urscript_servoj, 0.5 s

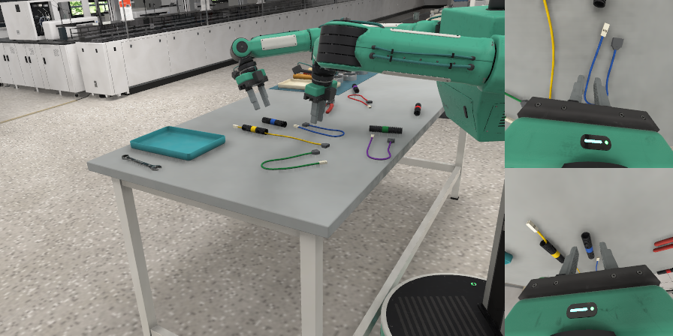R joints 90 43 -92 59 112 -102 57, 673 -376 64, -33 28 -90, -64 -76 0, 42. L joints 99 -8 -101 87 -88 72 55, 489 -218 52, 12 -12 -98, -65 -76 1, 20. Torso joints 594. Base. Camera 593 1149 466, 8 -92 -39, -100 -6 -6
servoj([1.5640, 0.7574, -1.6100, 1.0245, 1.9584, -1.7742, 0.9968]) # right
rq_move(157) # right
servoj([1.7260, -0.1418, -1.7614, 1.5159, -1.5432, 1.2534, 0.9587]) # left
rq_move(209) # left
set_torso([0.594])
set_base([0.000, 0.000, 0.0000])

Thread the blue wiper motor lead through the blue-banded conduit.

servoj([1.5638, 0.7538, -1.6104, 1.0245, 1.9558, -1.7722, 1.0009]) # right
servoj([1.7251, -0.1389, -1.7620, 1.5153, -1.5431, 1.2530, 0.9550]) # left
set_base([0.000, 0.000, 0.0005])
